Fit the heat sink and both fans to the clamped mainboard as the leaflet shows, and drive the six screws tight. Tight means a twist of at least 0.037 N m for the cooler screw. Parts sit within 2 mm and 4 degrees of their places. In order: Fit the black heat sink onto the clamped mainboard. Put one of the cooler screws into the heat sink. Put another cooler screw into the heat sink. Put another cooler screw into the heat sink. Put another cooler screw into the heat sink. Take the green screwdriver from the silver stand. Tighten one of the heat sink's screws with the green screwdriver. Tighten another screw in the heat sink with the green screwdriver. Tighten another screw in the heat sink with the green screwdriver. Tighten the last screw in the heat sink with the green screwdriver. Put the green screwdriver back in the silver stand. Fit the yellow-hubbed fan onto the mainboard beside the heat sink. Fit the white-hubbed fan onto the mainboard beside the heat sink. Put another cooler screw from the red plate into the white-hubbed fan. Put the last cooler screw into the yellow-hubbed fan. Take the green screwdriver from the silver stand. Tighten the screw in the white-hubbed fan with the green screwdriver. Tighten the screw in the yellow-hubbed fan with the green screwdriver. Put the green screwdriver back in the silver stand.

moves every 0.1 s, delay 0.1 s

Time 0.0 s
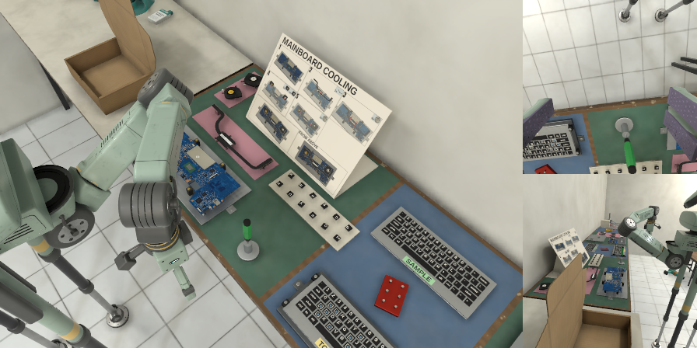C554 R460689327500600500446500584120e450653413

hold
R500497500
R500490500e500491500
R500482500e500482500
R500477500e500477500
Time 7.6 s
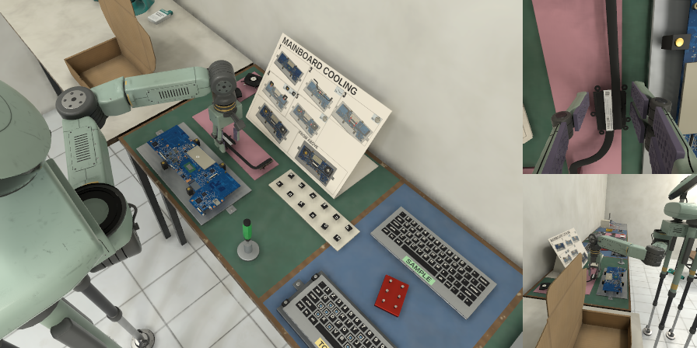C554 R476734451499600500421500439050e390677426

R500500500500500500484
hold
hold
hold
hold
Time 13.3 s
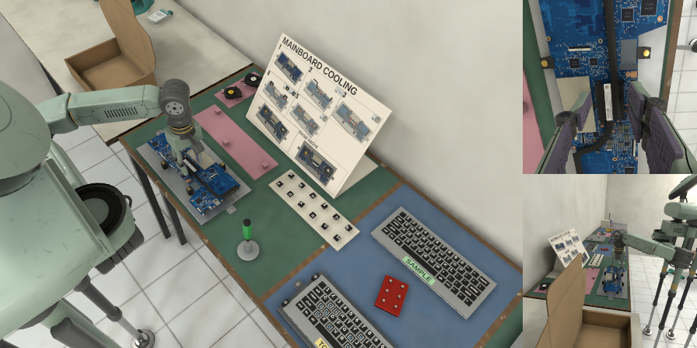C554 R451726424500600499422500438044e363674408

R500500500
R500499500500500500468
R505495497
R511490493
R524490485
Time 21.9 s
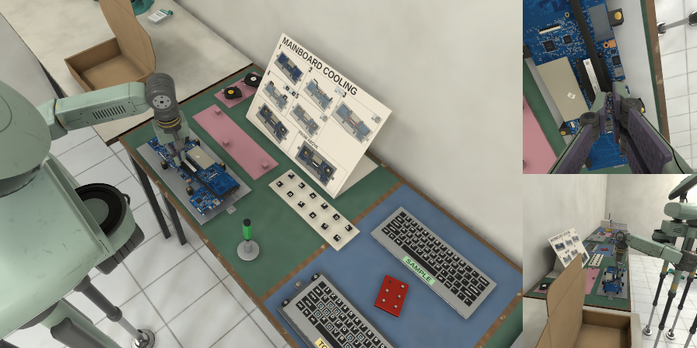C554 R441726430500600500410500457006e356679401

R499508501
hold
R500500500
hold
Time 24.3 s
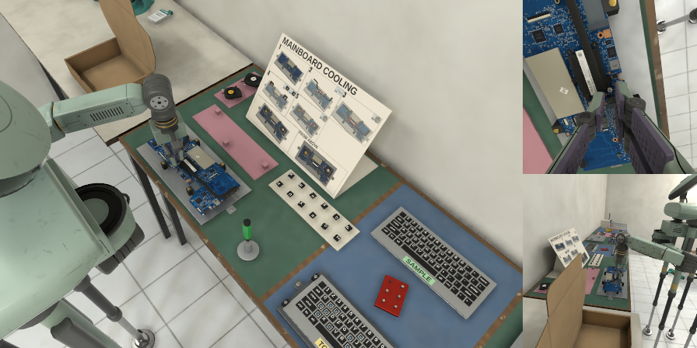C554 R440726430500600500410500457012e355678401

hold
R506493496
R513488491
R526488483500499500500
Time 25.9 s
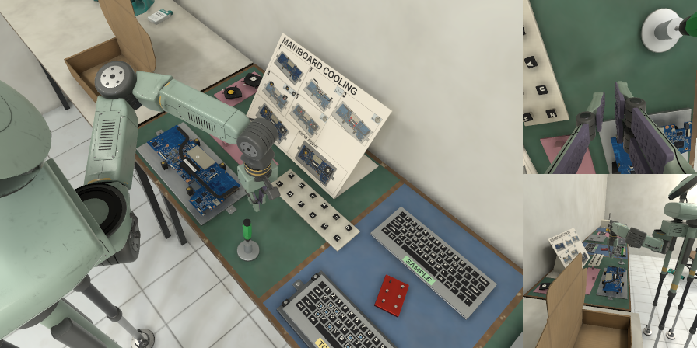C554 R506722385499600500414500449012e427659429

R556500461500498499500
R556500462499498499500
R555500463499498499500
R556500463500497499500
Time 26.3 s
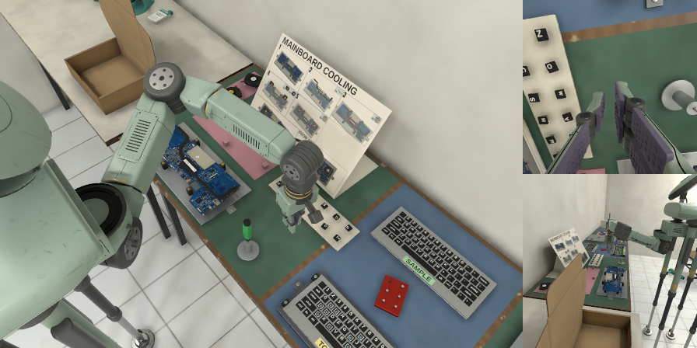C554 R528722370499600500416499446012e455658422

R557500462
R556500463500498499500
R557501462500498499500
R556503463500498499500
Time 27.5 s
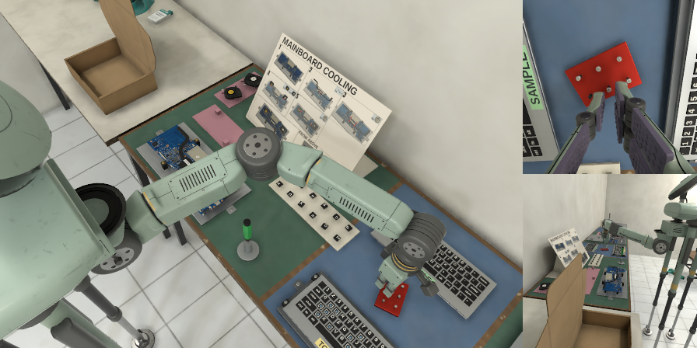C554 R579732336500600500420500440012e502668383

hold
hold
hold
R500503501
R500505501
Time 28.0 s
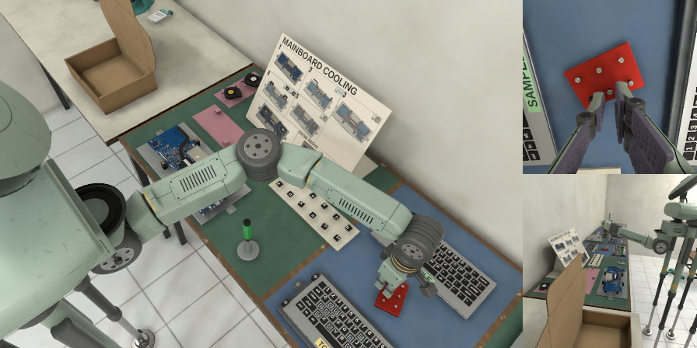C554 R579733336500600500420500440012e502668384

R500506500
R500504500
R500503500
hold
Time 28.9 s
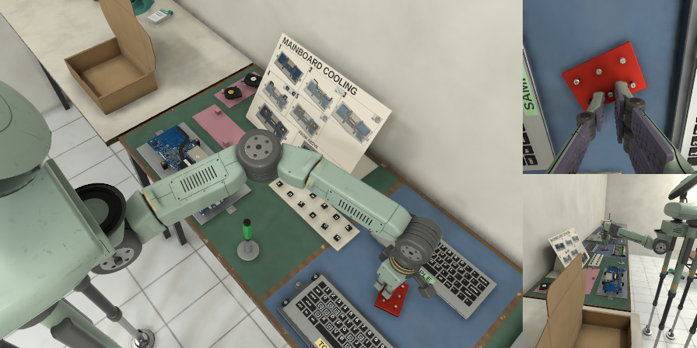C554 R579735336500600500420500440007e502669384

hold
hold
R500500500500500500497
hold
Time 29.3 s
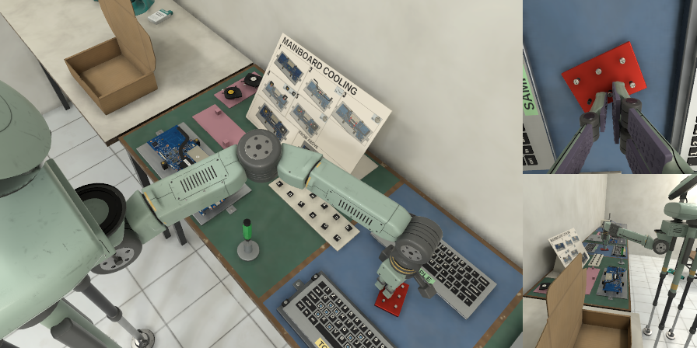C554 R579735336500600500420500440005e502669384

hold
R500498500
R500495500
R500492500
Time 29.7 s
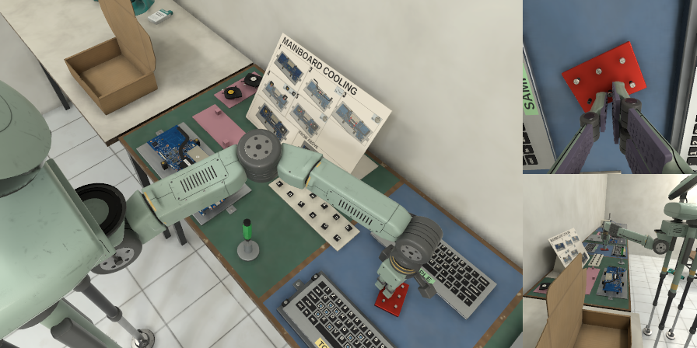C554 R579734336500600500420500440005e502669384

R499488500
R496483503
R490478507
R477478516
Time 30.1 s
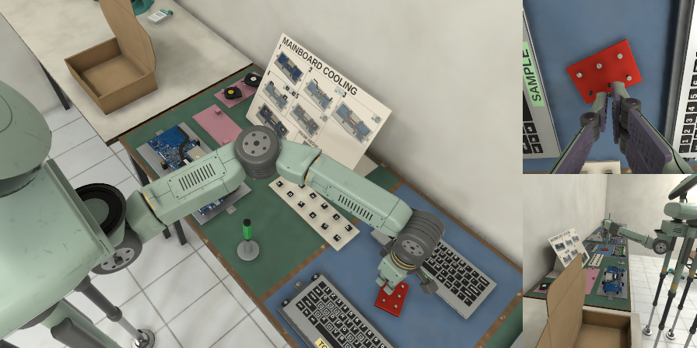C554 R577728337500600500420500440005e500665386

R465482526
R454487535
R448493539
R446497540
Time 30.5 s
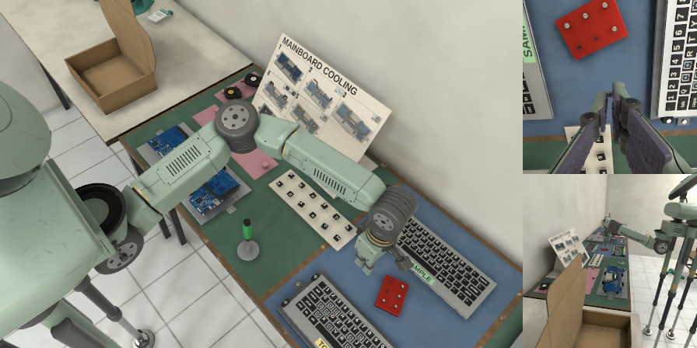C554 R560722349501600500420501440005e486659402

R445499540500501501500
R447499539
R445501540
R445501541
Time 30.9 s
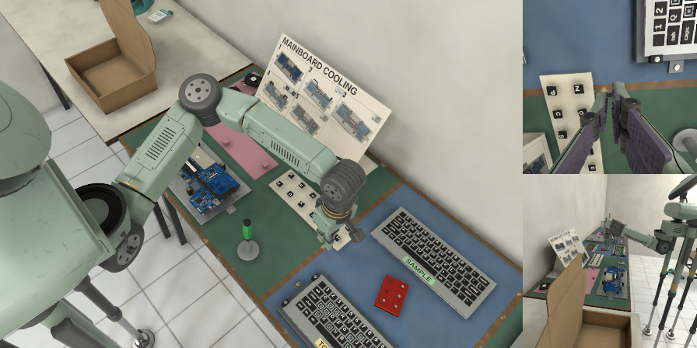C554 R538722365501600500419501441005e464657418

R445501540
R447500539
R446500539
R445500541
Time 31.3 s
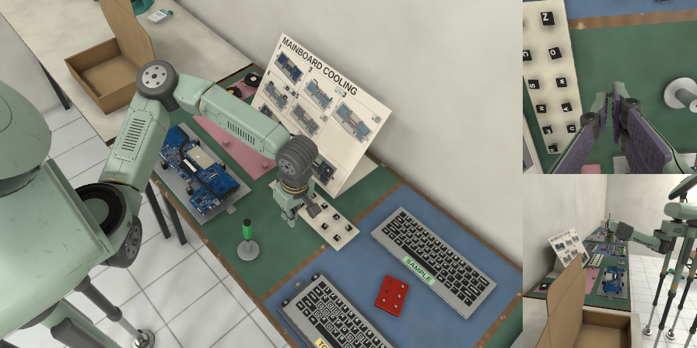C554 R516722381501600500419501441005e437657427

R446501540500501501500
R446501540
R446500540
R447500540
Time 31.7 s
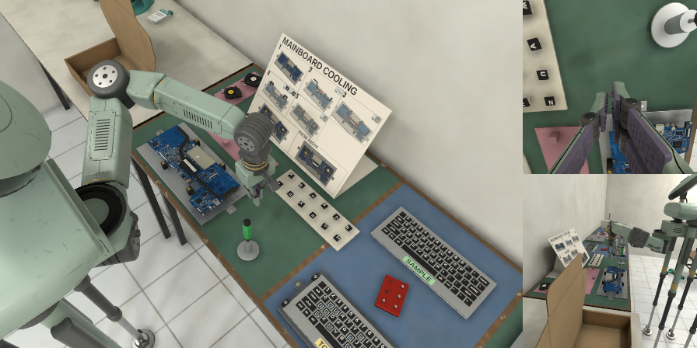C554 R494722397501600500419501442005e408660428

R447500540
R446500540
R447501538
R451503536
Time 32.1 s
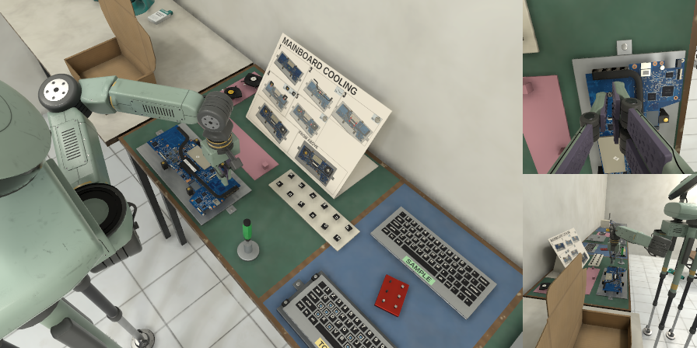C554 R472722412501600500419501442005e381666419

R456506533
R465510526500501501500
R474513519
R486514511
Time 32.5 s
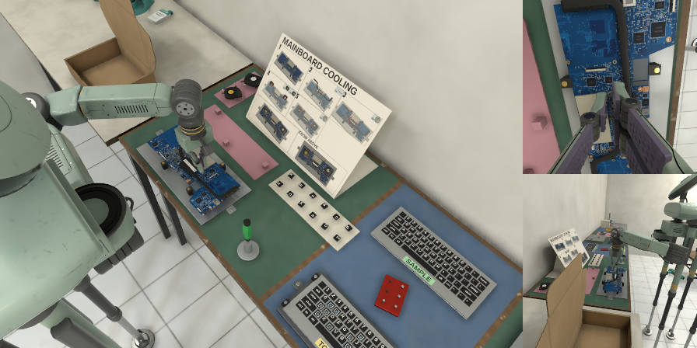C554 R457726423500600499418500442005e367671411

R495512505
R499508501
hold
hold
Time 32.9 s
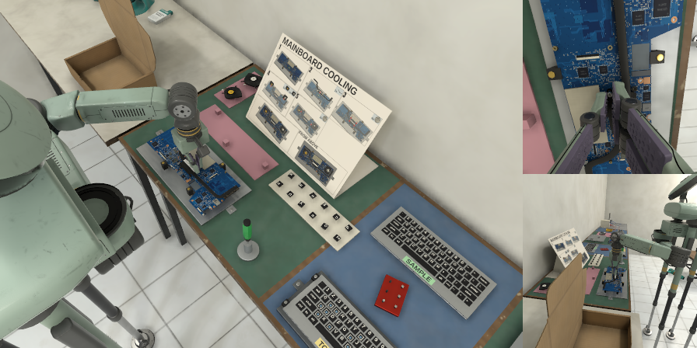C554 R455729424500600500418500442005e366673411

hold
R501501500
R501502500
R501503500
R500503500
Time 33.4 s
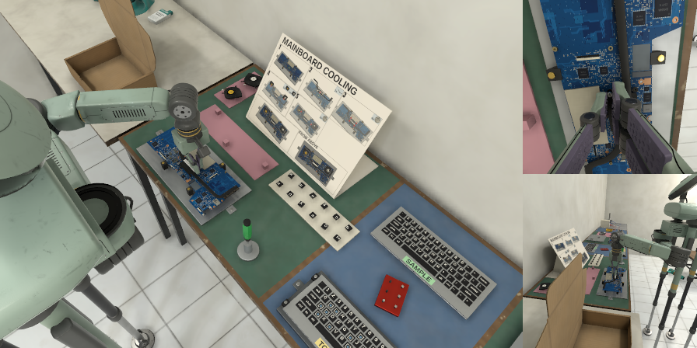C554 R456730424500600500418500442005e366673411

hold
hold
hold
R500500500500500500506
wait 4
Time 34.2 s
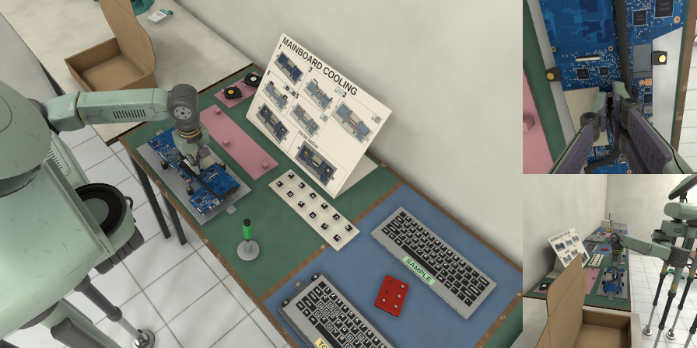C554 R456730424500600500418500442005e366673411

hold
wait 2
R500500500
R500498500
R500494500
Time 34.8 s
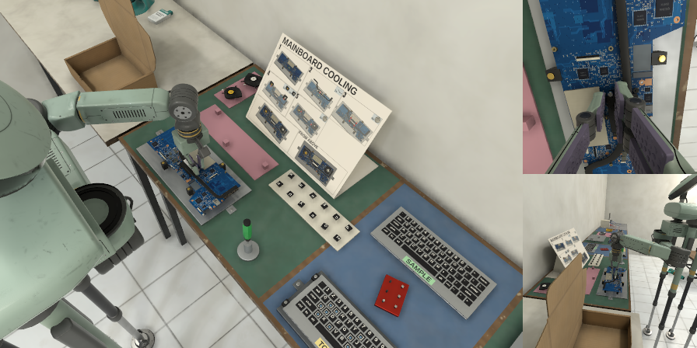C554 R456730424500600500418500442012e366673411

R500489500
R500489500
R500494500
hold
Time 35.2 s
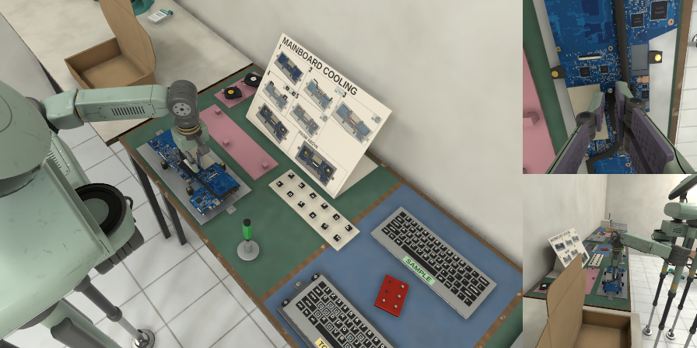C554 R456726424500600500418500442012e366671411

hold
R505494496
R512488490
R525488481
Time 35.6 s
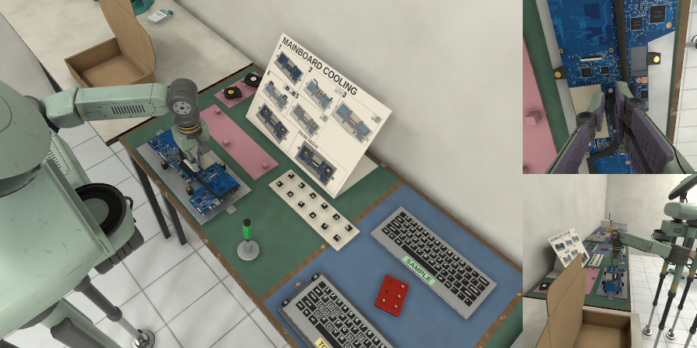C554 R458724423500600500418500442012e368670412

R535493472
R545497464
R550499459
R551500458500499500500
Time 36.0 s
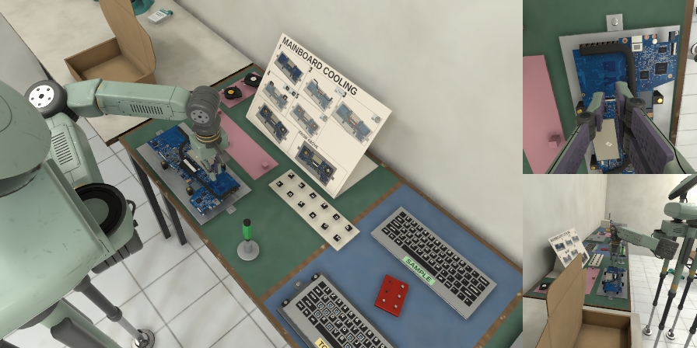C554 R475722409500600500418500442012e385664421

R552500458
R553500458
R553501458
R551500459
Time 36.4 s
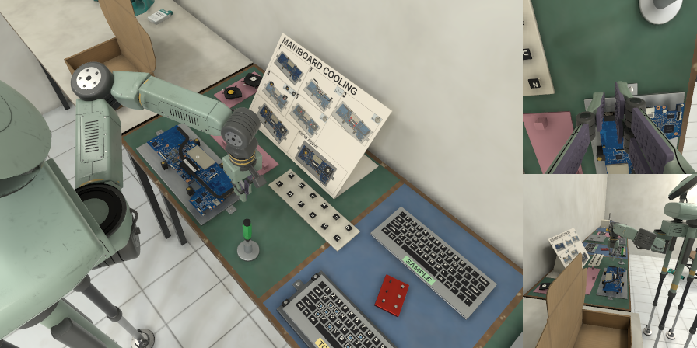C554 R496722393499600500419499442012e413658428

R553500457e573496499
R553500458
R552500458
R552500459500499499500
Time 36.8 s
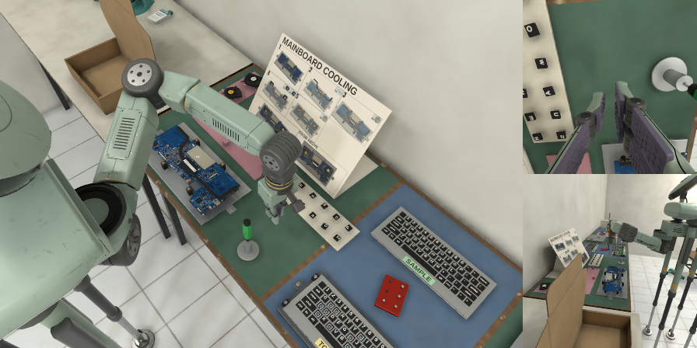C554 R518722375499600500419499442012e443656425

R552500459
R552500459
R552500459
R553500458
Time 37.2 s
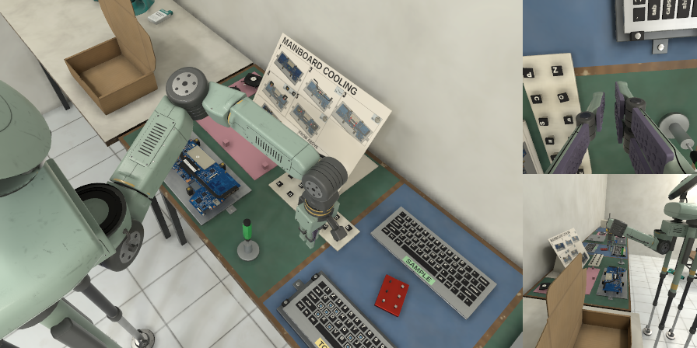C554 R539722358499600500419499441012e469656414

R552501459
R553502459
R552505460
R549509463
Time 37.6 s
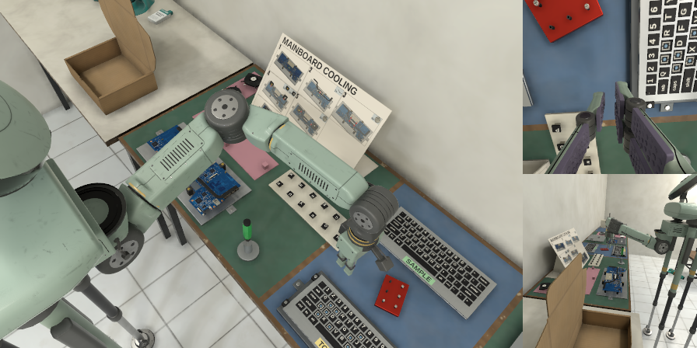C554 R560723341499600500419499441012e490659397

R543513467
R533517476500499498500
R523520484
R512519494
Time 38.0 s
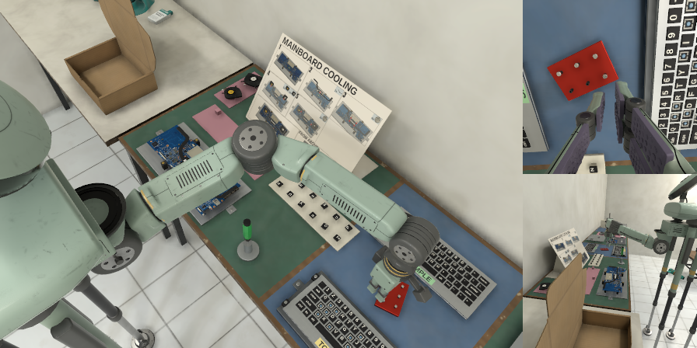C554 R574729330499600500420500440012e502665383

R505515498
R502508501
R500503501
hold
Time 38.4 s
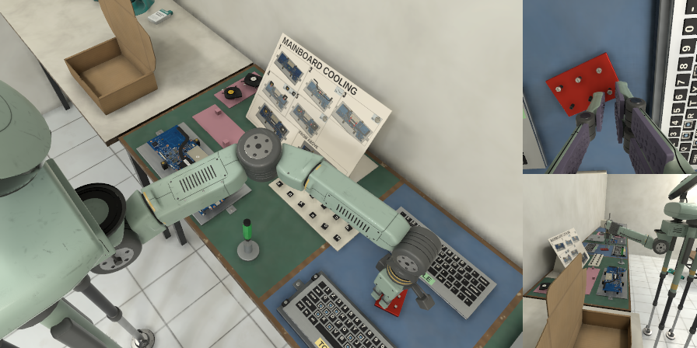C554 R576733330500600500420500440012e502667382

hold
hold
R500503501
R500506501
R500507500
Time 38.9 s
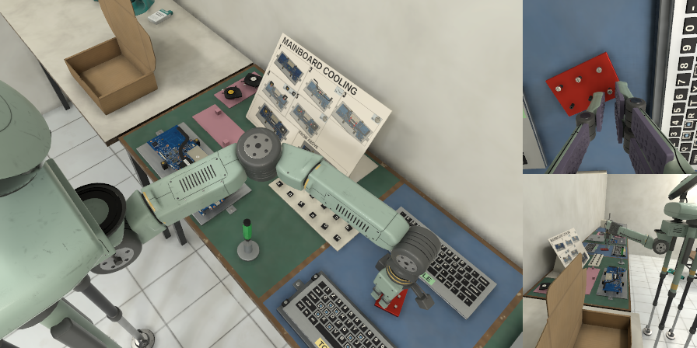C554 R576733330500600500420501440012e502667383

R500505500
hold
hold
hold
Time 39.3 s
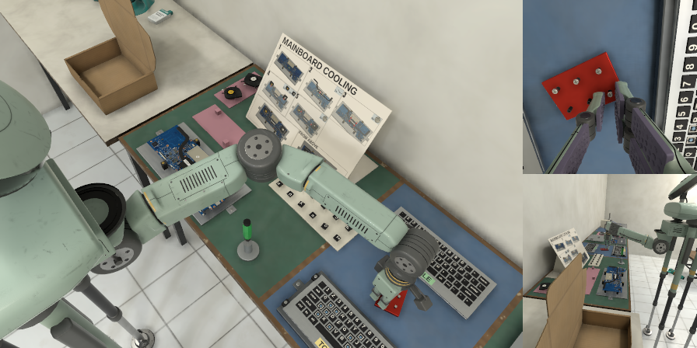C554 R576735330500600500420500440012e502668383

R500500500500500500494
hold
hold
hold
hold
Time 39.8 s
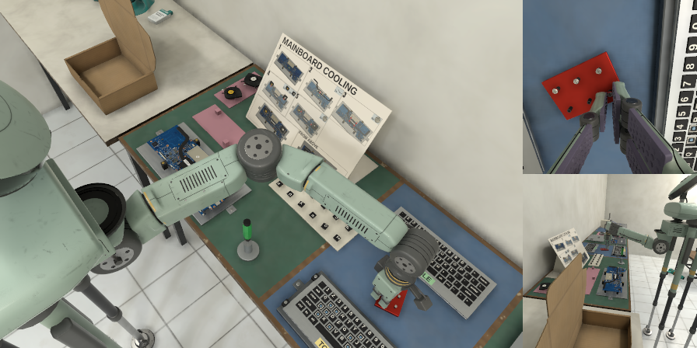C554 R576735330500600500420500440006e502668383

R500500500500500500497
hold
hold
R500498500
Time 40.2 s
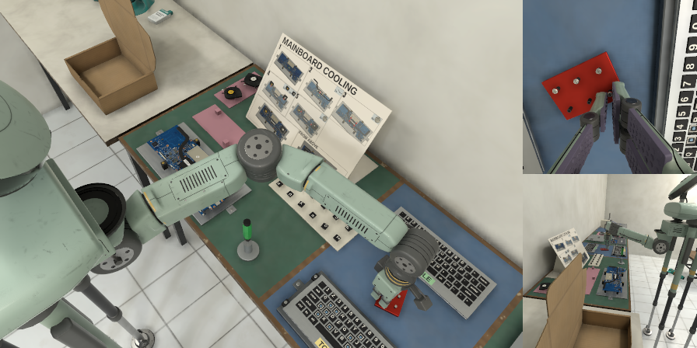C554 R576735330500600500420500440005e502668383

R500496500
R500492500
R500488500
R497482503
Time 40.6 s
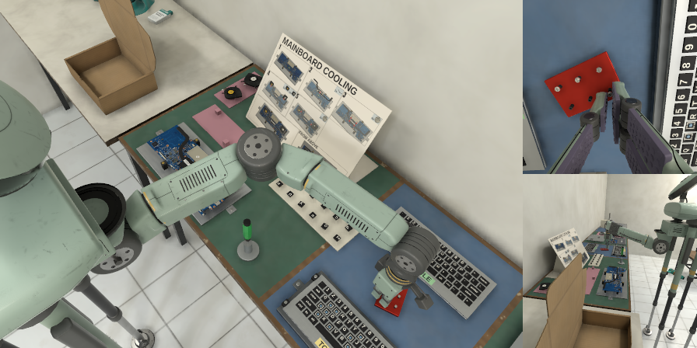C554 R576732330500600500420501440005e502666383

R490478508
R477478519
R465481529
R456488538
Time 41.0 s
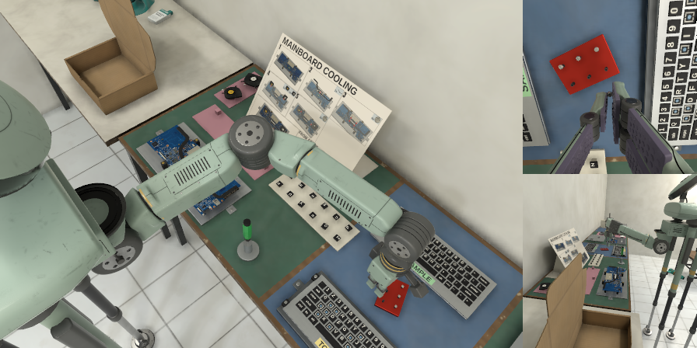C554 R567724337501600500420501440005e495661392

R451493541
R449498543500501501500
R447499544
R447500544
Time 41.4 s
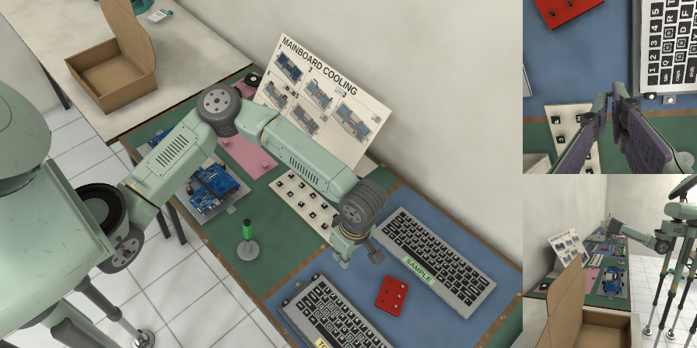C554 R547722353501600500419501441005e476656410

R446500544
R447501544
R447501544
R448501544
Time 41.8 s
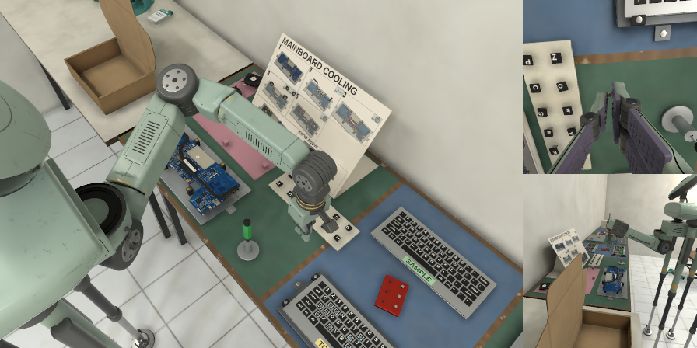C554 R525722371501600500419501441005e451655423

R447500545
R448500544
R448500543
R448500544
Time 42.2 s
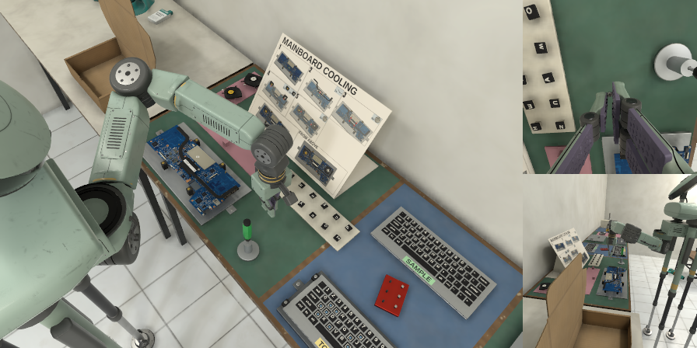C554 R504722388501600500419501441005e422657428

R448500543500501501500
R448501543
R448501544
R448500544
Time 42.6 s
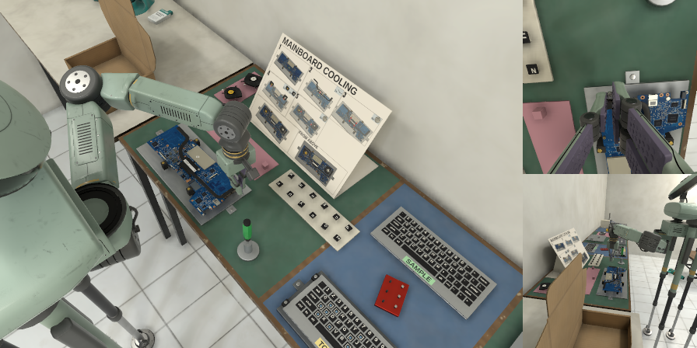C554 R482722406501600500419501442005e393662424

R448500544500500501500
R448500543
R450501542
R452503540
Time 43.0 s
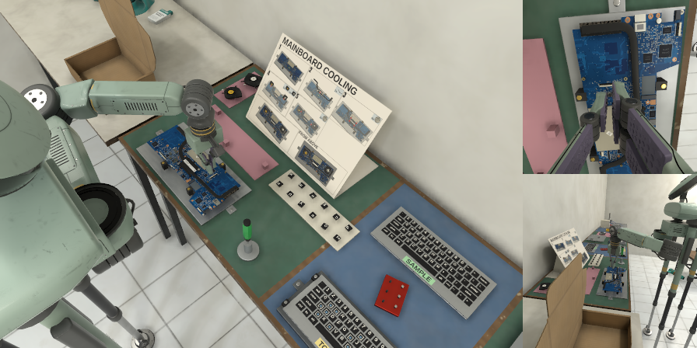C554 R461722423501600500419500442005e371668413

R457506536
R467510529
R476514522
R486514512
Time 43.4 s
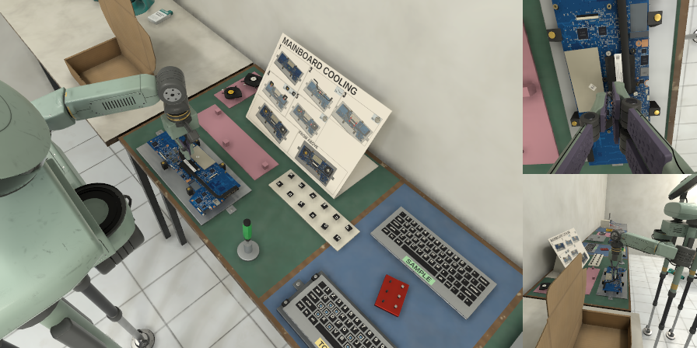C554 R446726435500600500419500442005e361673406

R494512505
R499507501
hold
hold
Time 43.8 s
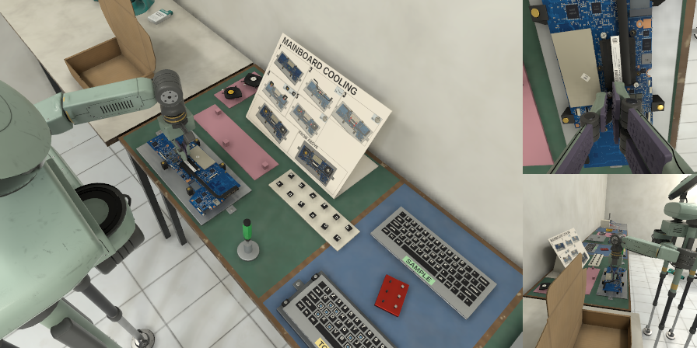C554 R445729436500600500419500442005e360674405

hold
R501502500
R501504500
R500504500
R500503500
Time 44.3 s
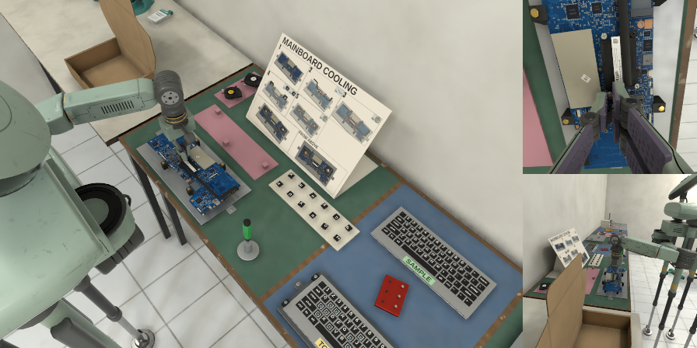C554 R445730436500600500419500442005e360675405

hold
hold
hold
R500500500
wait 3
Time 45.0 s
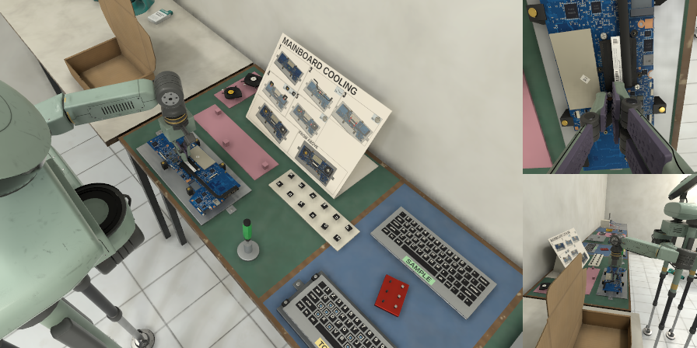C554 R445730436500600500419500442005e360675405

R500500500500500500506
hold
hold
hold
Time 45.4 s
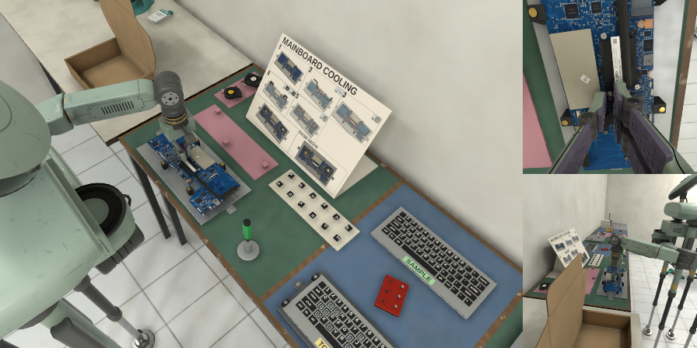C554 R445730436500600500419500442012e360675405

hold
R500499500
R500496500
R500491500
R500489500
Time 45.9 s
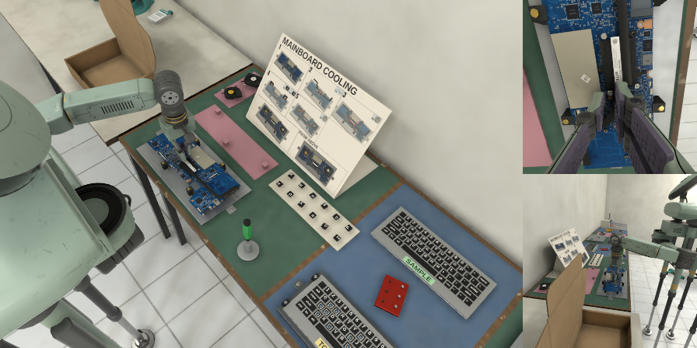C554 R445728436500600500419500442012e360674405

R500493500
hold
hold
R505493497500501500500
R512487492500502500500
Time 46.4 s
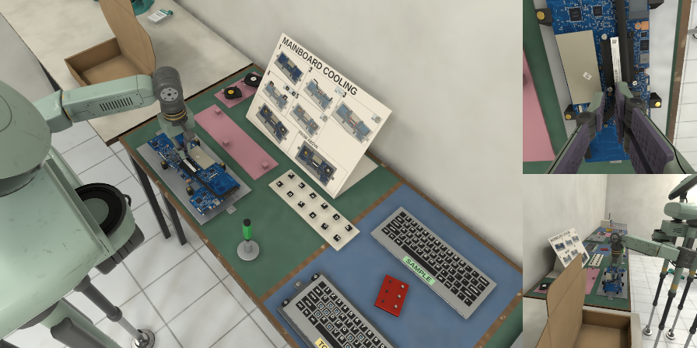C554 R445726436500600500419500442012e361673406

R525488483500503500500
R536493475500504500500
R545497469500504500500
R550499465500505500500
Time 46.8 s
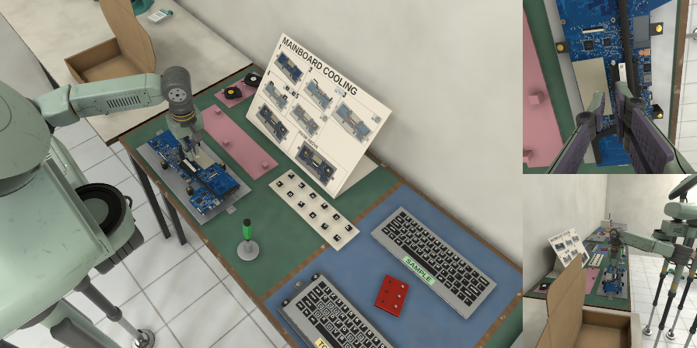C554 R456722429500600500416500446012e370669413

R553500463500505500500
R554501463500506500500
R555500463499505499500
R554500463499505499500
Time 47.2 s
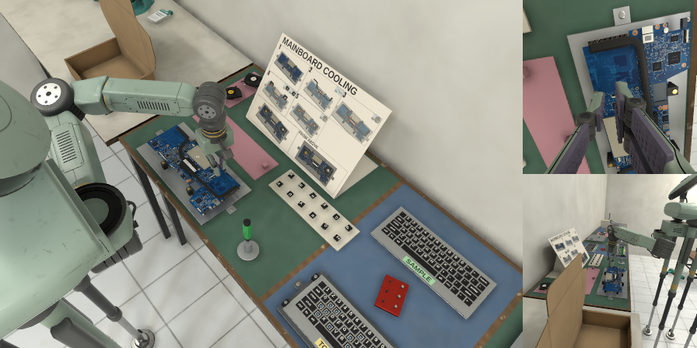C554 R478722414499600501412500452012e392664424

R554500462500505499500
R553500463500506499500
R554500464500505499500
R555500463499505499500
